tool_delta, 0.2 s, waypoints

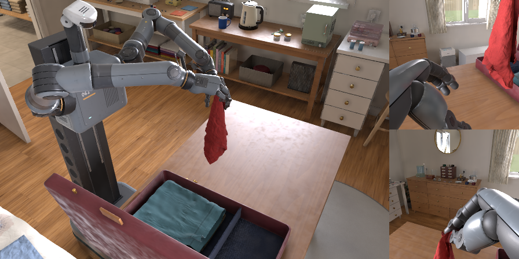R 87 608 988, 48 74 47, 85 -25 -47, 0, tips 14 44 122, 24 50 125, 6 51 127, -13 48 121. L 78 827 1229, -20 78 -59, -82 20 54, 60, tips 17 -8 124, 27 -85 125, 6 -85 125, -16 -85 121. Base. Camera 1054, -1 62 79, 100 2 0

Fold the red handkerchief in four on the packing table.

R500500500506502493500t507529484i498479489m500486492r500501500 L500500500t500501499i500500500m500500500r500500500 B500500500
